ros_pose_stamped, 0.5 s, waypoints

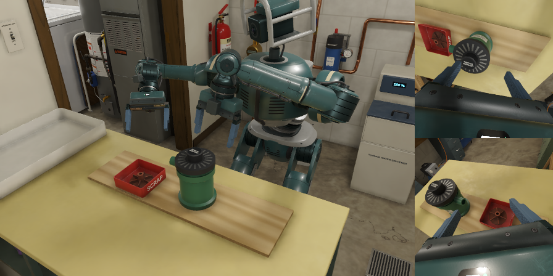R 488 -229 200, 68 45 -58, 55 -83 0, 110. L 485 22 241, 19 -12 -97, 2 99 -12, 98. Base. Camera 1172 463 730, -71 -48 -52, -54 84 -4
right_pose: {position: {x: 0.4877, y: -0.2288, z: 0.1999}, orientation: {x: -0.850, y: -0.256, z: -0.441, w: 0.134}}
right_gripper: {position: 0.1100}
left_pose: {position: {x: 0.4847, y: 0.0220, z: 0.2410}, orientation: {x: 0.005, y: 0.994, z: -0.062, w: 0.095}}
left_gripper: {position: 0.0981}
base: {forward: 0.0000, left: 0.0000, turn_left: 0.000}

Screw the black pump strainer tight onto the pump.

right_pose: {position: {x: 0.4877, y: -0.2290, z: 0.1998}, orientation: {x: -0.850, y: -0.256, z: -0.440, w: 0.134}}
left_pose: {position: {x: 0.4304, y: 0.1216, z: 0.2727}, orientation: {x: 0.006, y: 0.944, z: -0.195, w: 0.266}}
left_gripper: {position: 0.1100}
base: {forward: 0.0000, left: -0.0001, turn_left: 0.000}
